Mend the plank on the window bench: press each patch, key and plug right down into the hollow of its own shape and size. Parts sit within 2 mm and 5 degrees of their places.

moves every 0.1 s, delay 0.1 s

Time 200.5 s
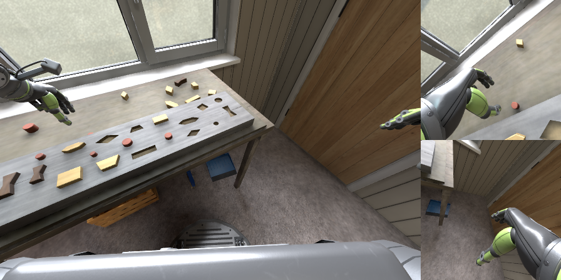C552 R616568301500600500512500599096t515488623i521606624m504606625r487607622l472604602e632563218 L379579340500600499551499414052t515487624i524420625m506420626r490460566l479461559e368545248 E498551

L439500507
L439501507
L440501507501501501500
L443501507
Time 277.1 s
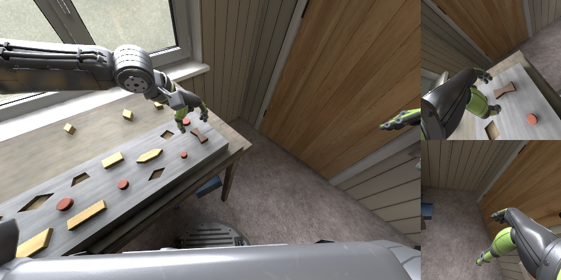C552 R616568301499600500512500599096t515488623i521606624m504606625r487607622l472604602e631563218 L485581334499600498431498428068t515487624i525403625m507405625r490460566l479461560e398521289 E498551

L472500554501467500500e513494507
L473504553500468501500e518495511
L476510546500472501500i500501500e517500513
L480515537501477500500e515505514
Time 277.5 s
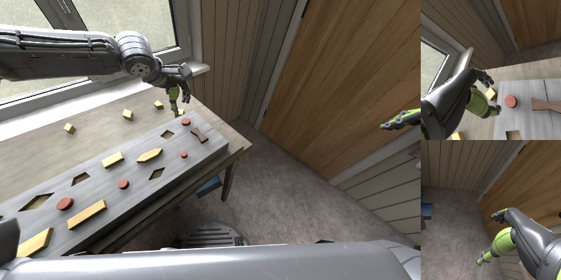C552 R616568301500600500512500599096t515488623i521606624m504606625r487607622l472604602e631563218 L474580356500600499472499404054t515487624i524418626m506418625r490460566l479461560e402519291 E498551

L487519523501486500500e510507511
L494518510501494500500
L498513502
L499507500
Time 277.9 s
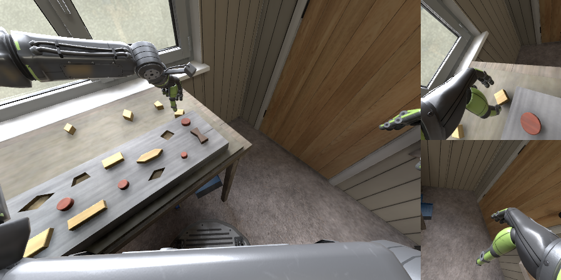C552 R616569301500600500512500599096t515488623i521606624m504606625r487607622l472604602e631563217 L468588367500600500495500400054t515487624i524418626m506418625r490460566l479461560e406522296 E498551

L499504500500500500500
L499501500
hold
hold
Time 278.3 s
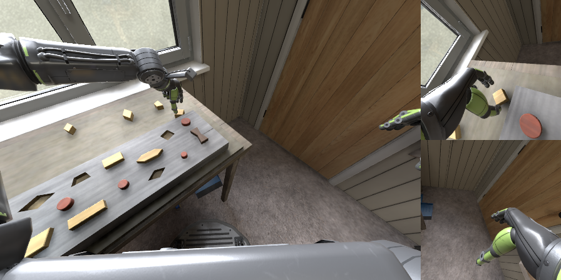C552 R616569301500600500512500599096t515488623i521606624m504606625r487607622l472604602e631563217 L468590367500600500495500400054t515487624i524418626m506419625r490460566l479461560e407523297 E498551

L500505499500499500500t500496500i500505500m500505500
L500512499
L499516500t500496500i500505500m500505500
L498516500t500496500i500505500m500505500
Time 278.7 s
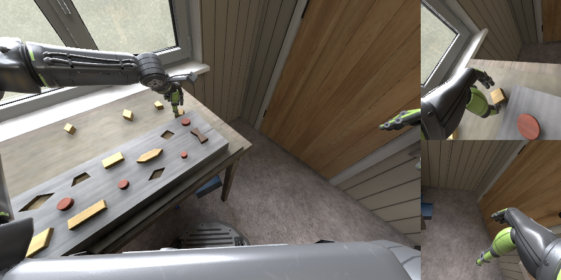C552 R616569301500600500512500599096t515488623i521606624m504606625r487607622l472604602e631563218 L468594367500600500496500400046t515484624i524423626m506423625r490460566l479461560e407524297 E498551

L499514500t500496500i500506500m500505500
L499510500t500496500i500506500m500505500
Lt500496500i500506500m500505500
Lt500496500i500506500m500505500
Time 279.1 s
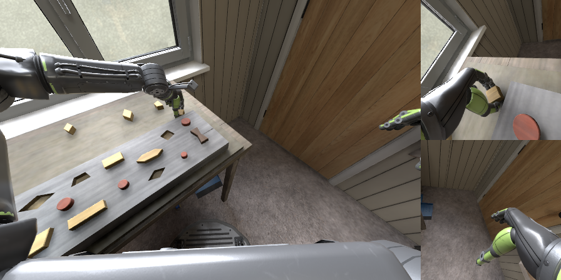C552 R616569301500600500512500599096t515488623i521606624m504606625r487607622l472604602e631563217 L468599367500600500496500400035t515480624i524429626m506429625r490460566l479461560e407527299 E498551

Lt500499500i500506500m500505500
Lt500494499i500504499m500503499
Lt502480495i499509497m499508497r500500498l500500498
L500494500t503466489i498514495m499513494r500500497
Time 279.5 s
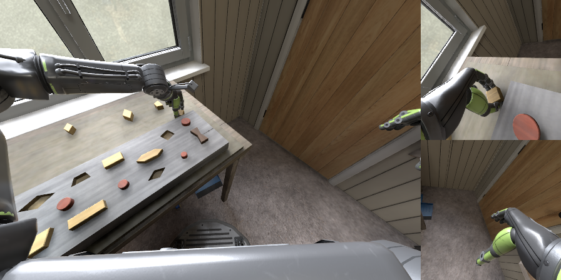C552 R616569301500600500512500599096t515488623i521606624m504606625r487607622l472604602e631563217 L468599367500600500496500400032t515480625i524433626m506432626r490460566l479461560e407528299 E498551

L500486499t504463487i498517494m499515493l501500497e502490497
L499475499i498518494m500517493r500500497
L499467495500501500500r500500497l501499497
L497464484500506500500i497518494
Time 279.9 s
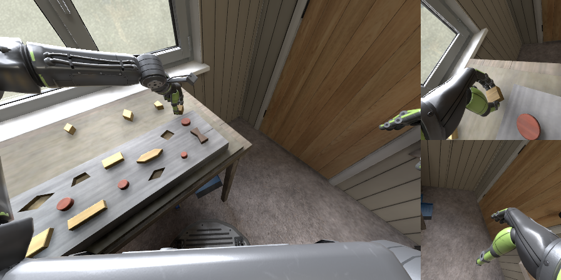C552 R616569301499600500512500599096t515488623i521606624m504606625r487607622l472604602e631563217 L468591367500600500496500400029t515477624i524433625m507433625r490460562l479461557e407524297 E498551

L495468469500513500500r500500497l500500498
L493480454500519500500l500500498e468493470
L492493445499523500500r500499497l500500498e464501467
L492501445499523500500e465509468
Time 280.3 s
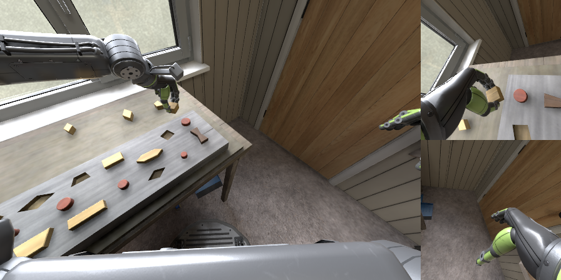C552 R616568301499600500512500599096t515488623i521606624m504606625r487607622l472604602e631563218 L466580351500600501474500403029t515477624i524433625m507433625r490460559l479460554e397519287 E498551

L493506450500520500500l500499498e470513472
L496510464500515500500e480511481
L497512479499509500500r499499499
L498511491499504500500
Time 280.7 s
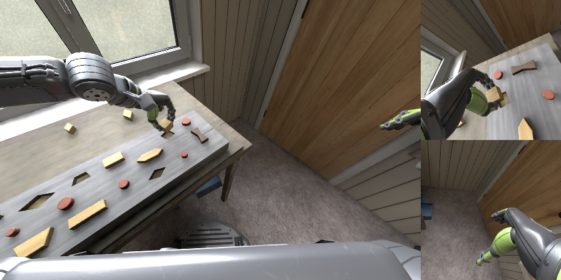C552 R616568301500600500512500599096t515488623i521606624m504606625r487607622l472604602e631563218 L464583333500600501450501414029t515477624i524433625m507433625r490459557l479459552e385524276 E498551

L499508498
Lr500499499l500499499
hold
hold
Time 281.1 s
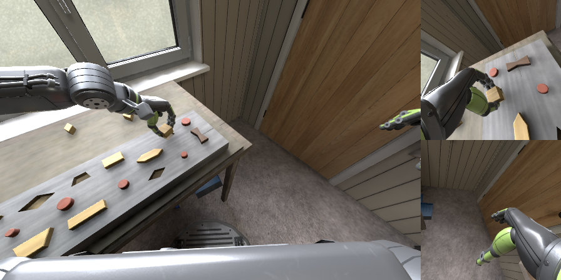C552 R616568301500600500512500599096t515488623i521606624m504606625r487607622l472604602e631563218 L463586331499600501448500415029t515477624i524433625m507433625r490458556l478458551e383526275 E498551

L499503501500497500500
L499507502501495499500
L499508502
L499507501
